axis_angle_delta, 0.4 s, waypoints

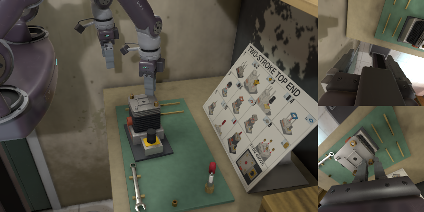R 430 91 176, 0 -1 -100, 41 91 0, 21. L 301 267 220, 0 0 -100, 9 -100 0, 94. Base. Camera 291 -697 677, 17 80 -58, 98 -21 0

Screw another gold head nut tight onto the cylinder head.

right position: 0.0 0.0 0.0; rotation: 0.00 0.00 1.00 53.4
left position: 0.0 0.0 0.0; rotation: 1.00 0.08 -0.01 0.1
base: 0.0 0.0 0.0
